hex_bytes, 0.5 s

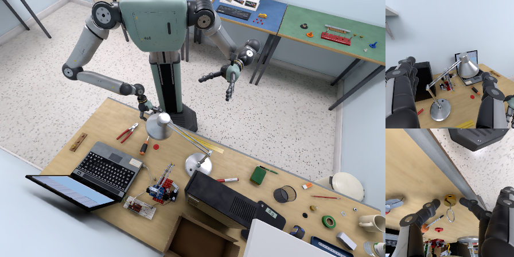R -270 1053 656, 18 94 -28, 85 0 53, 38, tips 0 -29 145, 23 99 132, 0 27 147, -23 102 130. L 113 579 527, -67 7 -74, -73 13 67, 126, tips 0 76 145, 23 -74 147, 0 -74 147, -23 -74 147. Base. Camera 1073, 2 88 48, 100 -3 0

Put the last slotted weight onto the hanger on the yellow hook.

7517F5618800800800B2780080080080080A7F780080080080080A7F3800800800800800800000800800800800800800800800800800800800800800800
